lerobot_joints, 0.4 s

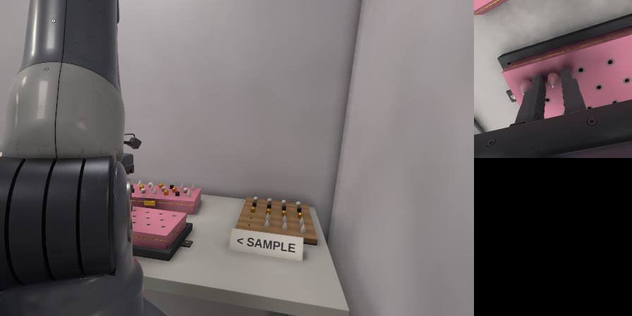R joints -54 32 98 0 49 30, 304 330 924, 1 1 -100, 40 -92 0, 21. Torso joints 507. Base. Camera -51 -260 1174, 83 52 -19, 54 -84 6
{"j1.pos": -53.5, "j2.pos": 32.2, "j3.pos": 97.8, "j4.pos": -0.1, "j5.pos": 49.4, "j6.pos": 30.1, "grip.pos": 19, "t1.pos": 507.4, "forward.pos": 0.0, "left.pos": 0.0, "turn_left.pos": 0.0}

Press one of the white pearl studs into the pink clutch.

{"j1.pos": -51.4, "j2.pos": 29.1, "j3.pos": 95.8, "j4.pos": -0.1, "j5.pos": 54.5, "j6.pos": 27.9, "grip.pos": 19, "t1.pos": 507.3, "forward.pos": 0.2, "left.pos": 0.0, "turn_left.pos": 0.0}
